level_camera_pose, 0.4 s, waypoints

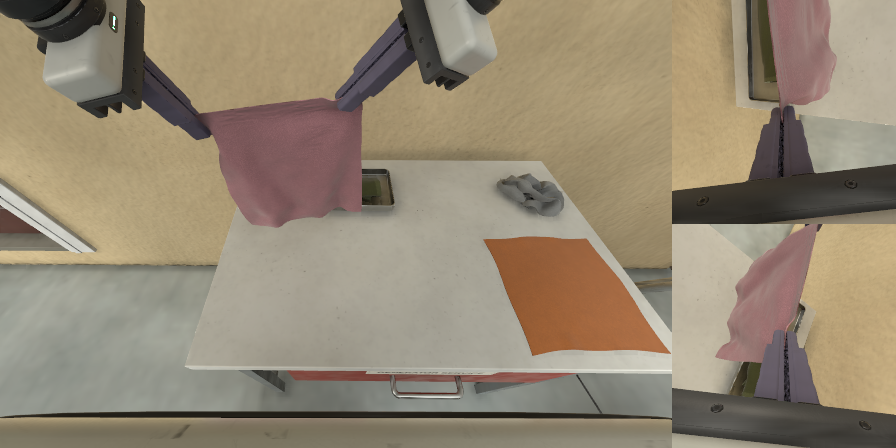R 16 169 347, -56 76 34, -23 -54 81, 2. L -202 210 345, 13 90 42, 15 40 -90, 2. Base. Head 0 52. Camera 1331, 0 79 62, 100 0 0
R504542337444576534477446581002 L449553336513590542515540410002 B500500500 E500500

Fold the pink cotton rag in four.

R502547337444576533500460591000 L446551336509592539506539408000 B501500500 E500501
